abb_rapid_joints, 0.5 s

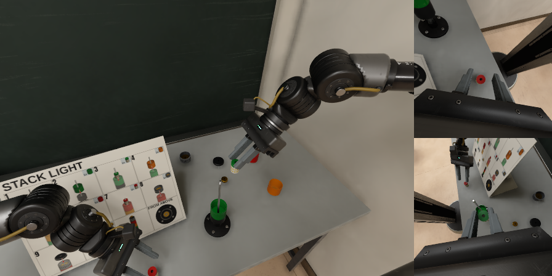R joints 114 58 -112 124 -43 25 75, 442 -201 277, -1 64 -77, 100 2 0, 23. L joints 67 36 -89 120 -57 3 48, 331 72 73, -32 -56 -77, -87 50 0, 43. Torso joints 754. Base. Head -17 41. Camera 131 -25 658, 72 -22 -66, -29 -96 0
T_ROB_R: MoveAbsJ [114.5,57.6,-111.7,123.9,-43.4,24.6,75.3], vmax, fine, tool0;
T_ROB_R: g_MoveTo 23.0;
T_ROB_L: MoveAbsJ [67.0,36.2,-89.4,120.4,-56.8,3.1,48.3], vmax, fine, tool0;
T_ROB_L: g_MoveTo 43.5;
Set_torso [753.9];
Set_base [0.0,0.0,0.0];
Set_head [-17.0,41.1];

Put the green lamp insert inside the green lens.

T_ROB_R: MoveAbsJ [114.7,49.9,-108.0,124.0,-42.9,30.6,73.7], vmax, fine, tool0;
T_ROB_R: g_MoveTo 16.7;
T_ROB_L: MoveAbsJ [67.0,36.2,-89.4,120.5,-56.8,3.1,48.4], vmax, fine, tool0;
Set_head [-16.9,41.0];
